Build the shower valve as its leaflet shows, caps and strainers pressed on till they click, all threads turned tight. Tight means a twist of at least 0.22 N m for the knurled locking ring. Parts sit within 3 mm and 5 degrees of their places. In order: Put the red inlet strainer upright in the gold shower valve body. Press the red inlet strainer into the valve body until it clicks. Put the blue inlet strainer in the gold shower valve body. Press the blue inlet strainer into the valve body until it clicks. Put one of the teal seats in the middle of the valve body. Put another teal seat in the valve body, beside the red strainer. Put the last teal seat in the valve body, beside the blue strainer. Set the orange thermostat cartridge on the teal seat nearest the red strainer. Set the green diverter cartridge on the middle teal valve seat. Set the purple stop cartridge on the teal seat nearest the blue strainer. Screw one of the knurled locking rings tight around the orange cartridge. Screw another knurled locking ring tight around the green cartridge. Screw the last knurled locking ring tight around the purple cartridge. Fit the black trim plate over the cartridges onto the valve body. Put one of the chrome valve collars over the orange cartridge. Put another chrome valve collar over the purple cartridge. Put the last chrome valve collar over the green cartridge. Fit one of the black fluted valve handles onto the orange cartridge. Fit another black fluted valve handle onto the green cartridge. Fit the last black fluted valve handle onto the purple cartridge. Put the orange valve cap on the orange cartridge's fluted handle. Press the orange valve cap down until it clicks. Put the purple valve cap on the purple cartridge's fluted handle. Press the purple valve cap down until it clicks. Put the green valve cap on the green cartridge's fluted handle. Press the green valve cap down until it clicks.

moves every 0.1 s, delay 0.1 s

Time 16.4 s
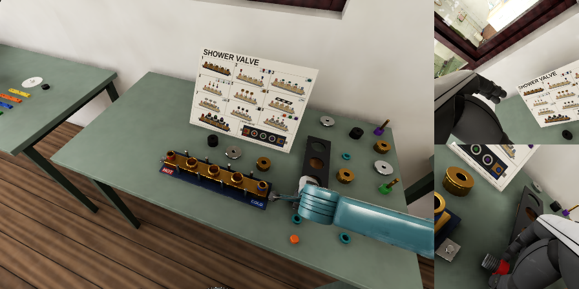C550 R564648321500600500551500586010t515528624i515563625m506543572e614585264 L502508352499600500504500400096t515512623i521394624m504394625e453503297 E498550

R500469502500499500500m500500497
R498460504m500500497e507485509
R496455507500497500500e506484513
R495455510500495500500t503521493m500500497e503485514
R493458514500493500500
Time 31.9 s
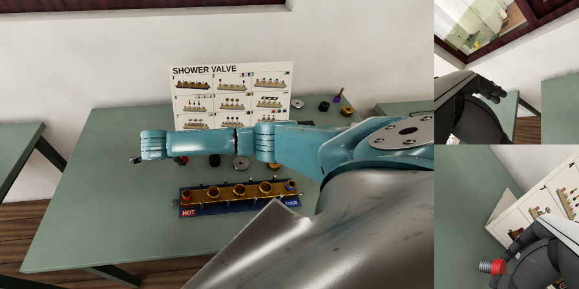C550 R474641356524597498508500600010t515528624i515563625m507544564e534587329 L427508325500600500567500425096t515512623i521394624m504394625e423503252 E458550

R497501501499500482500
R497501500499500482500
R497501500499500483500
R497501500499500486500
R498501500499500490500
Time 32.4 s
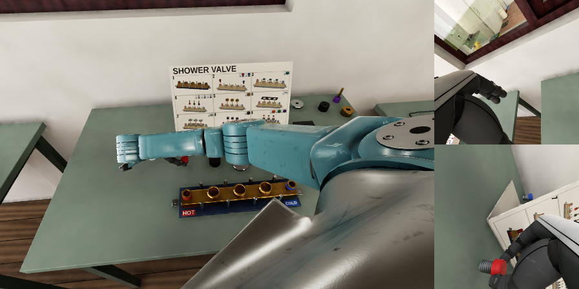C550 R474642356557582495508500600010t515528624i515563625m507544564e513582324 L427508325500600500567500425096t515512623i521394624m504394625e422503252 E458550

R499501500500499494500
R500500500500499497500
hold
hold
hold
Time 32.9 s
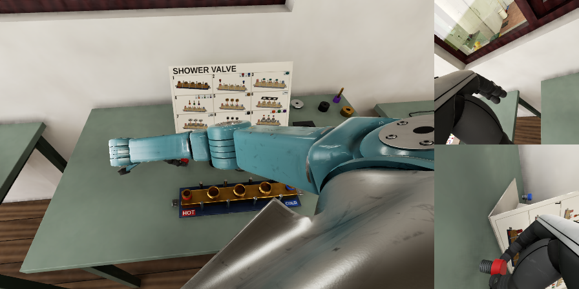C550 R473642356564577495507500600010t515528624i515563625m507544564e510581322 L427508325500600500567500425096t515512623i521394624m504394625e422503252 E458550

hold
R500505500500500501500
R500509500500500502500
R500509500
R500507500
R500505500
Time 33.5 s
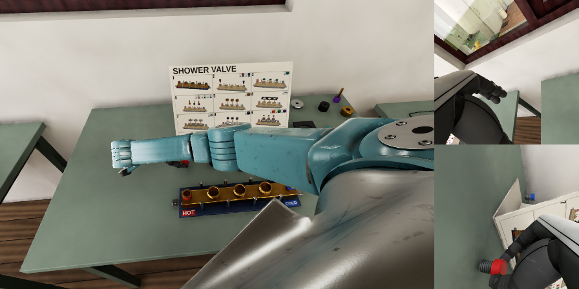C550 R473645356562578495507500600010t515528624i515563625m507544564e509583321 L427508325500600500567500425096t515512623i521394624m504394625e422503252 E458550

hold
hold
R500501500
Rt503518495i503483494m500501499
Rt501506499i501494499m500500499
Rt500499500i500501500m500499500
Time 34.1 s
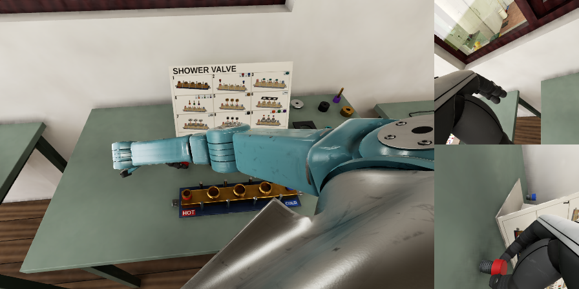C550 R473646357562578495507500600011t514528624i515563625m507545563e509583321 L427508325500600500567500425096t515512623i521394624m504394625e422503252 E458550

Rt500499500i500501500m500499501
Rt500498500i500502500
Rt500498500i500502500
Rt500495500i500506500m500500502
Rt501493500i500509500m500498503
Rt501495500i500507500m500500506
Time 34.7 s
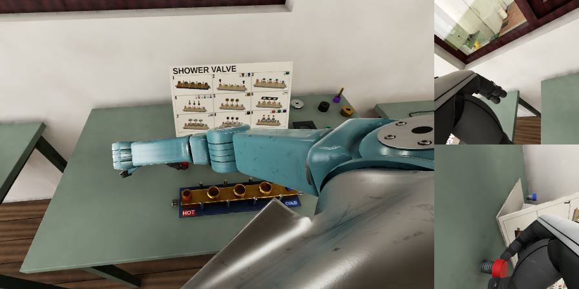C550 R473646356562578495507500600020t514522624i515571626m507543566e509583321 L427508325500600500567500425096t515512623i521394624m504394625e422503252 E458550

Rm500500506
Rm500501506
Rm500500504
hold
Rm500500502
hold
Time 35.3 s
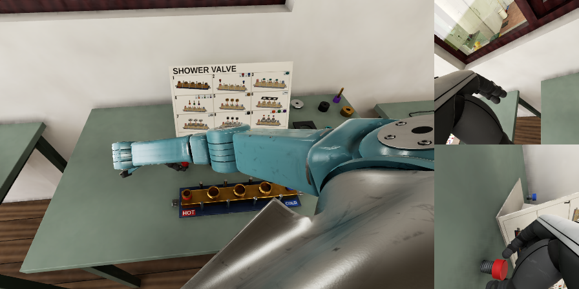C550 R473646356562578495507500600024t515519624i515574626m507543574e509583321 L427508325500600500567500425096t515512623i521394624m504394625e422503252 E458550

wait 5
R499498500
R493491500
R487483501500500501500
R485477501501500505500
R487475501501500510500
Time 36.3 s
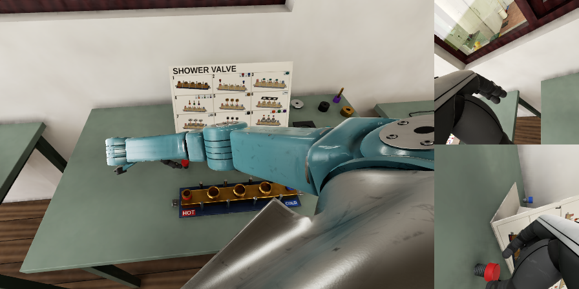C550 R469639357560580496507500600024t515519624i515574626m507543574e508580322 L427508325500600500567500425096t515512623i521394624m504394625e422503252 E458550

R496482501501500514500
R506490500501501516500
R511495499501501517500e539507516
R510496499501500518500e540506514
R510496499501500518500
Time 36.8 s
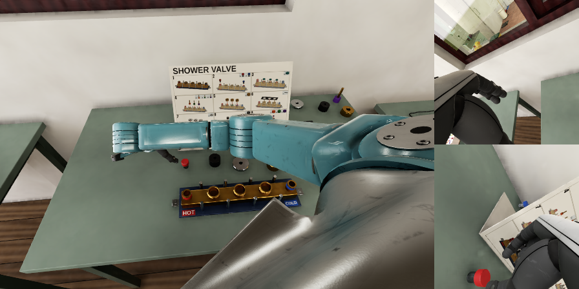C550 R469634357537593497508500600024t515519624i515574626m507543574e520582328 L427508325500600500567500425096t515512623i521394624m504394625e422503252 E458550

R510496499501500518500
R510496499502500517500
R510496499501500516500
R508497499501500513500
R505499500501500509500
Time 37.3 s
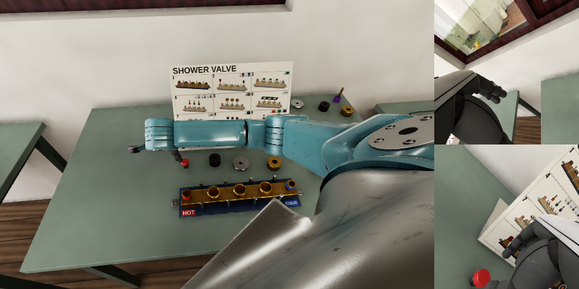C550 R474632356504600500507500600024t515519624i515574626m507543574e544585331 L427508325500600500567500425096t515512623i521394624m504394625e422503252 E458550

R502500500500500504500
hold
hold
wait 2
Rt500496501i501505501m499500504
Rt500487501i501515501m499503520
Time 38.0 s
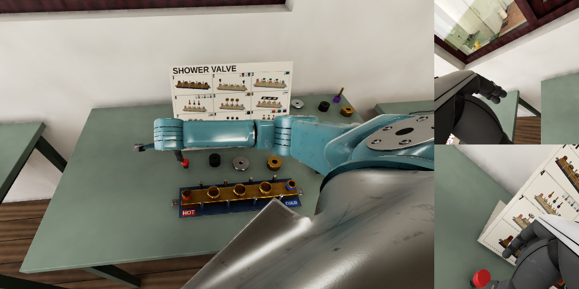C550 R474632356500600500507500600026t515519624i515575626m506543575e546585331 L427508325500600500567500425096t515512623i521394624m504394625e422503252 E458550

Rt500477500i506525500m498523541
Rt500474498i507522498m500555544
Rt500480497i507516497m500554528
Rt500489498i504508498m502541509
Rm501518500
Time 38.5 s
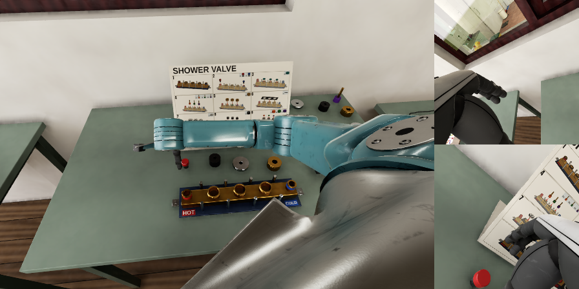C550 R474632356500600500507500600094t515490623i523603625m505595625e546585331 L427508325500600500567500425096t515512623i521394624m504394625e422503252 E458550

hold
hold
R500499500500499500500t500503501i500494501m500497500
R501499500500498500500t500508501i500489501m500491500
R501502500t500511501i500486500m500487500
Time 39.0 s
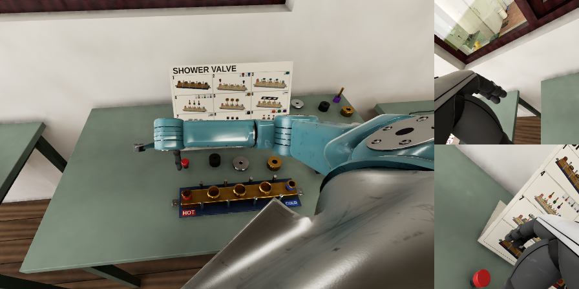C550 R474632356500600500506500600096t515489623i524602625m506604625e546585331 L427508325500600500567500425096t515512623i521394624m504394625e423503252 E458550

R500507500t500512501i500488500m501488500
Rt500512500i500488500m501488500
Rt500512500i500487500m500488500
Rt500512500i500488500m500488500
Rt500512500i500494500m500488500
